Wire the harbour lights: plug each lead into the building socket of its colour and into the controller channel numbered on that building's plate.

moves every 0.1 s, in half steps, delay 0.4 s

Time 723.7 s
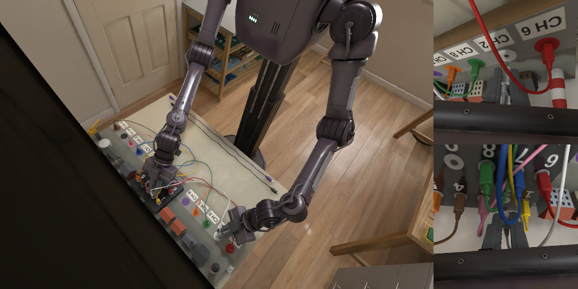C556 R460688312473579445589500455011e498618427 L523695279441579485525500403011e609620348

R504520509505500496500 L507520506502500495500
R506530513506500495500 L511528504501500493500
R507540516509500496500 L513534505502500490500
R509546520511500495500 L516538506504498489500
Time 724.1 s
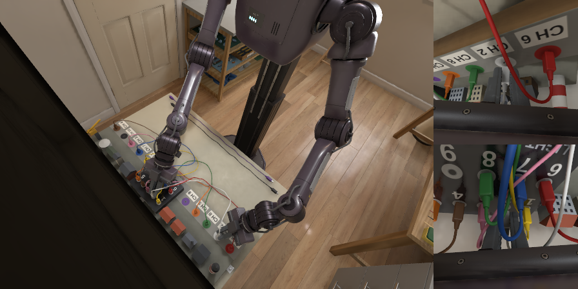C556 R460690312472579445589500455011e498617425 L523697279441579484525500403011e608620347

R510550522513500494500 L519544507
R511546524515500493500 L521548508505498487500
R511548524
hold
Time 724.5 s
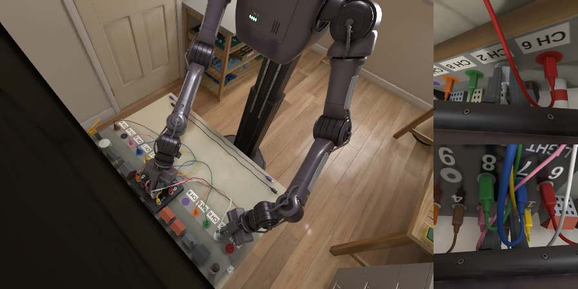C556 R459691312473579445589500455011e498615423 L523699279442580485524499403011e606619346

hold
R510542522513500494500 L519542507503500488500
R508534518511500495500 L516536506504500489500
R506522513507500497500 L511522504503500492500
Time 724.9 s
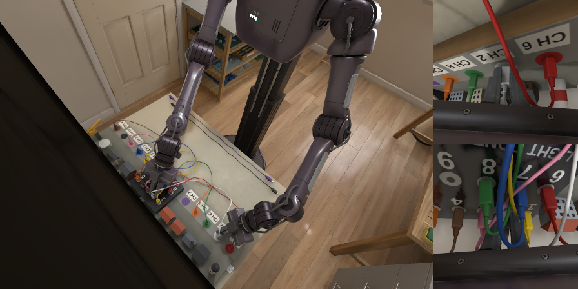C556 R459692312473579445589500455011e498614421 L523699279441579484525499403011e605619346

R504508509505500498500 L506508504503498497500
R502500505502500499500 L503500503501498497500
R502494504 L503496501500500500500
L503494501
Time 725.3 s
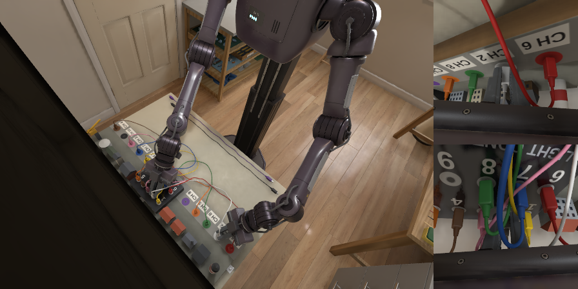C556 R459692312472579445589500455011e498615422 L523699279441579484525499403011e605619346

hold
hold
R502494504498500501510 L501494502498498501510
R502494504498500501508 L501494502498498501508
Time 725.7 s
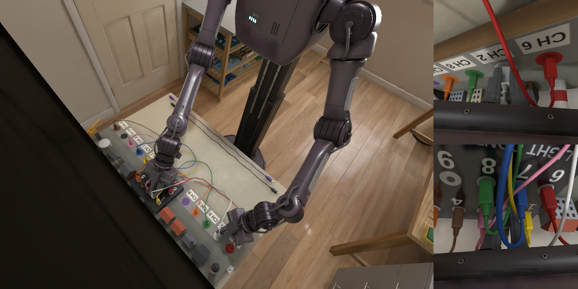C556 R459692312473579446589500455011e498617424 L523699279441579485525500403011e607620347

hold
hold
hold
hold
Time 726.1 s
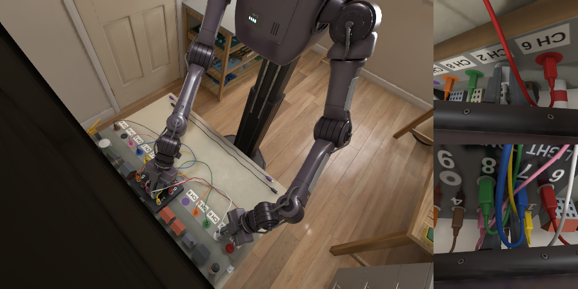C556 R459692312473579446589500455011e498617424 L523699279441579485525500403011e607620347

R501498506 L502500505
R501494508 L504494505
R504486514 L510484507
R509476520 L517472508
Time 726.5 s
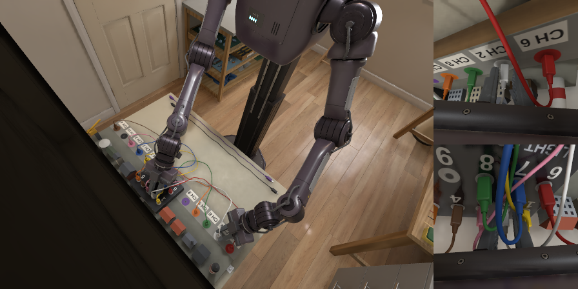C556 R460691312473579445589500455019e498617424 L523698278441579484526500403019e607620347

R511462524 L521458508499500498500
R510452526501498502500e493514534 L522442510
R508450527503496507500 L521434512494500496500
R502454534507492515500 L520434515486498493500
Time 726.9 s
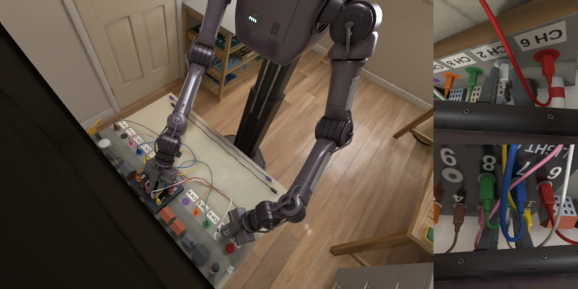C556 R460690313473579445589500455019e499618427 L524697279441579484525500403019e609620348

R501460550508486523500 L522440521477496488500
R501464570511482530500 L528444529468496484500
R502470591516478536500 L538454540463498477500
R503478608520474539500 L545466550460500474500
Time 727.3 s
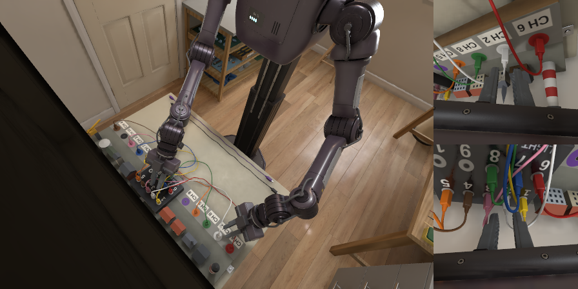C556 R462681318471579446590503456019e498622436 L528686280443580482526497403019e617619350

R504488621524470538500 L548478553461504472500
R504494625525470535500 L551488554463508471500
R503500628526470534500 L553496555467512466500
R500502627530470533500 L553498555473514464500
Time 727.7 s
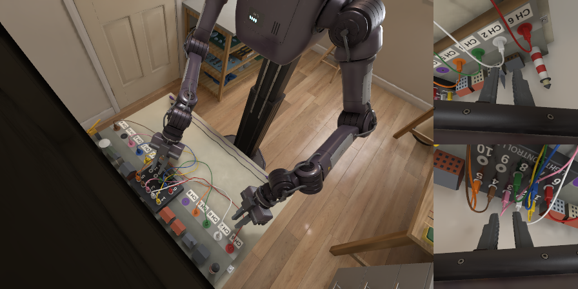C556 R462673332461576449592526470019e490625451 L535674286454581463526473407019e631616357

R500500627533472529500 L553498553478516462500
R501500629538472527500 L554498552484518459500
R501500629541474523500 L554498552490520458500
R500498627544478520500 L555498554495520456500
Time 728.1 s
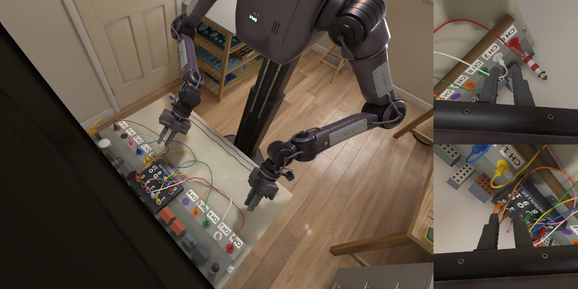C556 R464671360452574452584554498019e475617474 L546671298469577443510444418019e646605357

R502500620546484514500 L553500553501518458500
R502502611544490511500 L546504547504514461500
R503506604544492509500 L543508546505512463500
R503518608547496507500 L546520547508510459500
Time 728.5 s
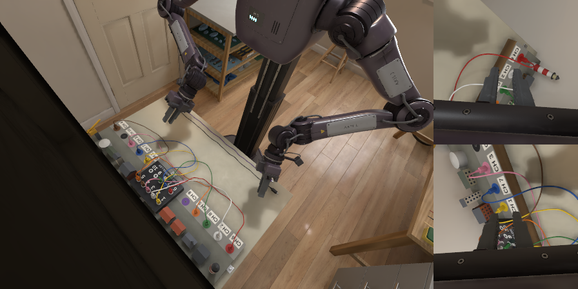C556 R465671388446576462569565532019e462602487 L558670310484576437480435426019e648593346

R504534615551500506500 L551534549508510455500
R504548606552504503500 L547550551509508452500
R504560591552508503500 L539560542506504451500
R503568565553512505500 L526570534505500452500
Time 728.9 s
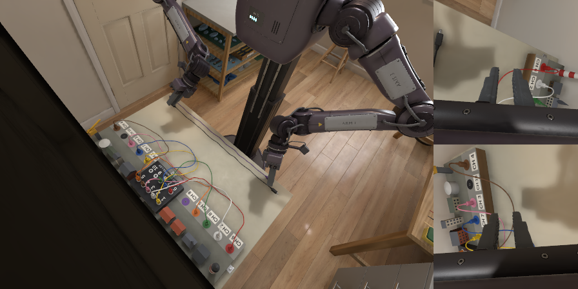C556 R465672414443580483559555559019e455591490 L569671321501580440452447429019e643588336

R503568540550512504500 L516570521503498453500
R503566521543512503500 L509568511501496458500
R503562507537512503500 L505564506500496465500
R503550503525510502500 L502550505498496477500
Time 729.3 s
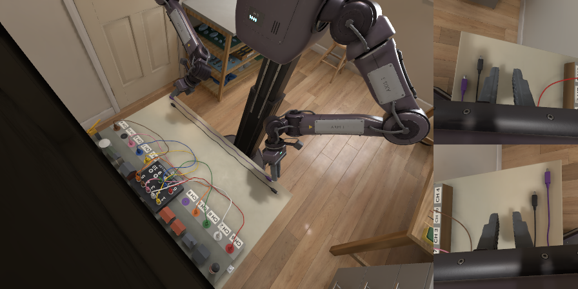C556 R466682437441579516560530575019e459595493 L579682330527578444434473430019e636594334

R503536501516506502500 L502536504498496486500
R503520501 L501520502499498494500
R502508499 L501508502
R498502501500500500500 L500500500500500500500
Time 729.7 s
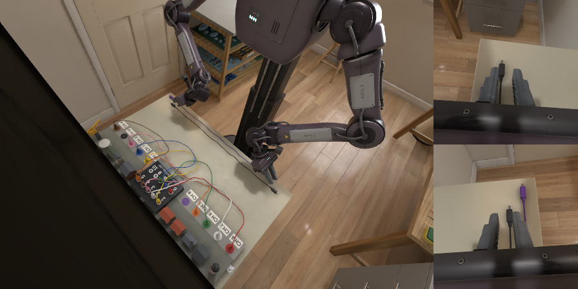C556 R466697442442566547566505575019e470612484 L581697333552566445430495429019e623611342

hold
hold
R503498501 L501500502
hold
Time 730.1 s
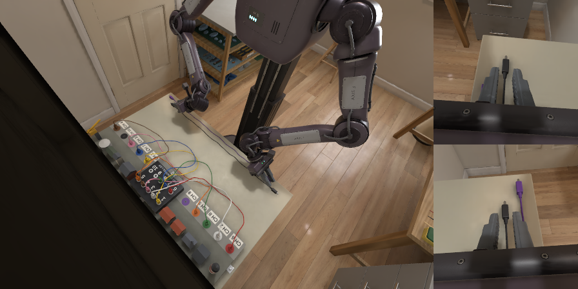C556 R466702442443562554568500573019e475616480 L581702333557561446431500427019e619615345

hold
hold
R502500499 L503500501
hold
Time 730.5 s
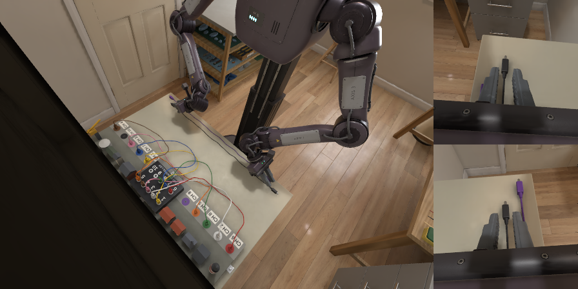C556 R466702442443562554568500573019e475616480 L581702333557561446431500427019e619615345

hold
hold
R499500503 L502500499
R494504507 L506504495
R489510514 L515510489
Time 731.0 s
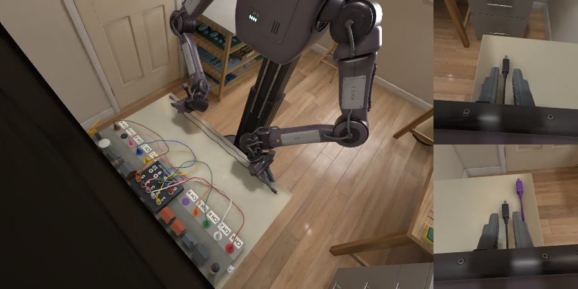C556 R466702442443562554568500573019e475617480 L582702333557561446431500427019e619615345

R484516518 L520516486
R482522519 L521522484
R482522519 L521524484
R488520512 L515520489
R494520507 L508518494
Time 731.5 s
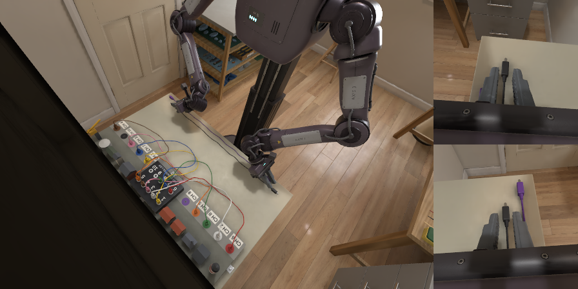C556 R464704444443562554568500573019e475616481 L583704331557561446431500427019e620615345

R497514503 L505512498
R501506502 L502506499
hold
hold
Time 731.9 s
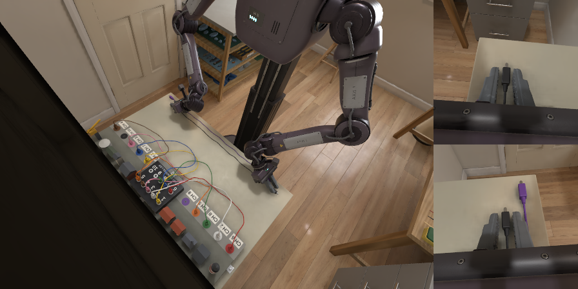C556 R461709447443562554568500573019e477617482 L587709328557561446431500427019e621616347

R501504502500500500481 L500504500500500500481
hold
hold
hold
L503504501
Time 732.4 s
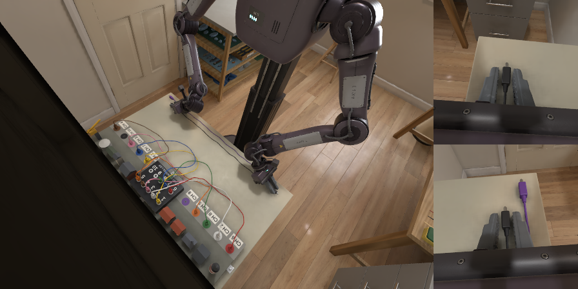C556 R461710447442561554568500573019e478618482 L587710328558561446431500427019e620616348

hold
hold
hold
R501498502 L501498502
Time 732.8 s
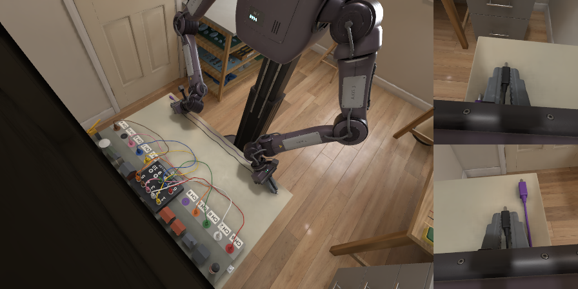C556 R461710447442561554569500573011e478618482 L587710327558561445431500427011e620616348

R501490502497500499500 L500490504
R501466502495500498500 L495466509503500503500
R503442501493498499500 L488440517505498506500
R503422501486496498500 L475420527510496513500e529472481
R501408497478496495500e451438546 L460408533517496519500e531474486
R495402489467494495500 L440402538518494529500
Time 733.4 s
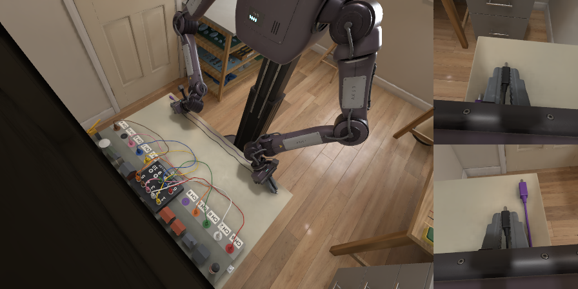C556 R461709447443562554568500573011e477618483 L587709328557561446431500427011e621616347

R486404480460494498500 L423404539516494541500
R477412469454496501500 L406410534511496548500
R469422457450498505500 L391422525504498553500
R463448447450500507500 L382448516496498554500
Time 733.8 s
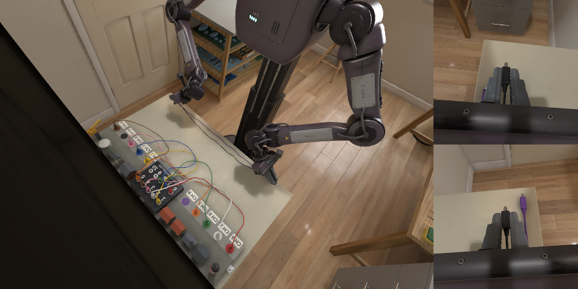C556 R461693446443569544567507574011e468607491 L581693333552571453433500426011e628610343

R458470442451502509500 L380470510491496552500
R454486442452506511500 L378486507486496552500
R451496441452508511500e560536535 L376496508484496551500
R452500443453510508500e555536525 L374500508484494551500
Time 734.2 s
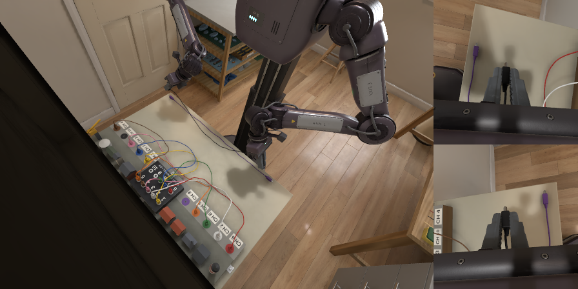C556 R456674439442580517564532570011e463591503 L561673340524589461438483424011e631608344

R452500443453512508500e539530509 L372502507484490551500
R453502440451514504500 L370502508484488551500
R452502438452516500500 L369500506486486552500
R453502440453518493500 L372500507490482551500e371502516
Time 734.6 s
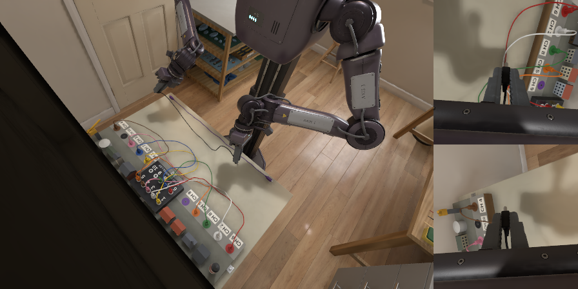C556 R446669426437577490564559550011e472595511 L533669342491587452453453425011e620609337

R455502439454518486500 L374498508496480550500
R455502439459516477500 L376496508508476547500
R454500437465514467500 L377498505520474544500
R455504439471512460500 L389502497531476534500
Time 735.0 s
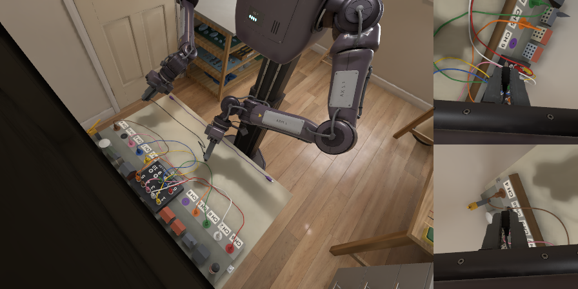C556 R435669412432568471565573519011e479602511 L504670343464571440483431429011e590603328

R457510445476508456500 L402506487541478528500
R462520454479502453500 L424516482548482520500
R469532461480498452500 L443526480551486516500
R482544471484496455500 L465534481548488514500
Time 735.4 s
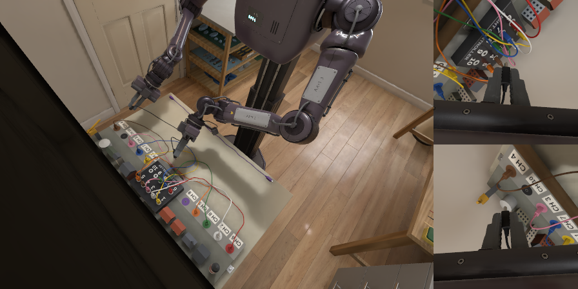C556 R424670398439567458577563488011e483610505 L475670344452559435521436426011e572611341

R492550482488496459500 L484538485545490513500
R499550492492496468500 L498538490537494510500
R503546497494496476500 L506536495527496507500
R504538500496498486500 L506528499515498504500
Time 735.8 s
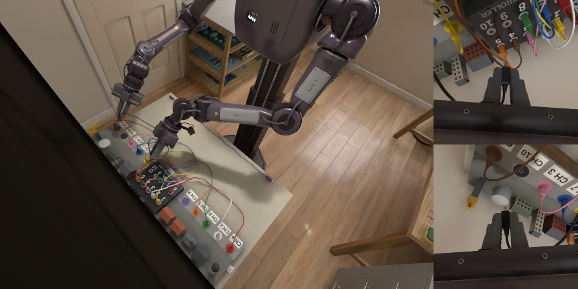C556 R414674388463576447593529477011e484619489 L455672341450571450541468415011e570620358

R505530502498500495500 L506520499507498501500
R505518502 L504512500
R503506501
hold
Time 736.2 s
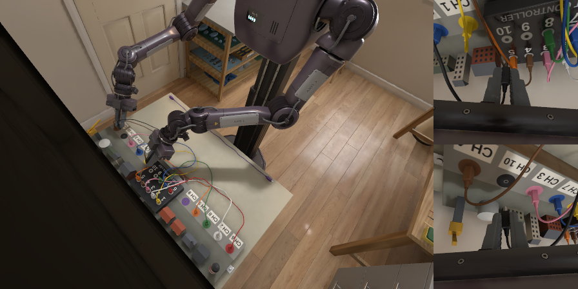C556 R412686385485579441598503478011e478619478 L452681339447578468548496412011e571624366

hold
hold
hold
L504498498
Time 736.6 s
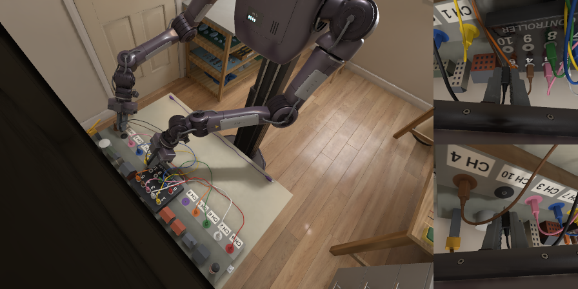C556 R412691385487579440598500478011e478619476 L452684339447579470549500413011e570624368

R504496498 L505498498
hold
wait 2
L502492499
L502484499
